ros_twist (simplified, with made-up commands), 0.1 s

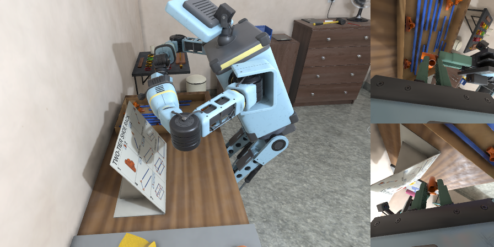R 422 -14 206, 1 71 -70, -70 -50 -51, 23. L 423 27 214, 0 -70 -71, 0 -71 70, 15. Base. Camera 336 1083 770, -2 -83 -55, -100 4 -3

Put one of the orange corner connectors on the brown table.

right_twist: {linear: {x: 0.000, y: 0.000, z: 0.000}, angular: {x: 0.00, y: 0.00, z: 0.04}}
right_gripper: {position: 0.023}
left_twist: {linear: {x: 0.000, y: 0.000, z: 0.000}, angular: {x: 0.00, y: 0.00, z: 0.00}}
left_gripper: {position: 0.000}
cmd_vel: {linear: {x: 0.000, y: 0.000}, angular: {z: 0.00}}
